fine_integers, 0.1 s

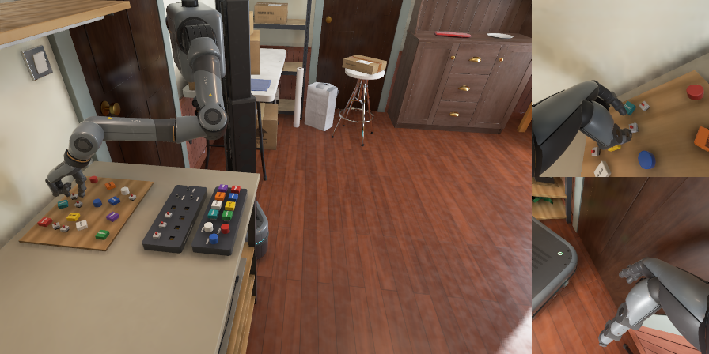R 28 -368 568, -25 1 -97, 97 0 -25, 96, tips 17 -13 122, 29 106 123, 6 107 125, -18 107 121. L 546 415 862, 0 0 -100, -97 23 0, 14, tips 17 -25 124, 25 -67 125, 6 -44 75, -13 -40 67. Base. Camera 271 1337 1468, -30 -76 -58, -93 36 1
2831,-36792,56845,-20840,-20861,2550,9600,1685,-1271,12193,2906,10597,12349,560,10701,12461,-1797,10681,12108,54553,41454,86201,-19532,24577,-2,1414,1706,-2476,12358,2535,-6728,12509,560,-4354,7502,-1308,-4001,6688,0,0,0

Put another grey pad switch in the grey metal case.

2812,-36794,56837,-20843,-20864,2545,9600,1682,-1267,12195,2905,10593,12351,560,10697,12462,-1797,10676,12109,54606,41452,85585,-19515,24538,-47,1426,1680,-2480,12372,2539,-6714,12509,560,-4364,7537,-1310,-4011,6722,8,0,-1
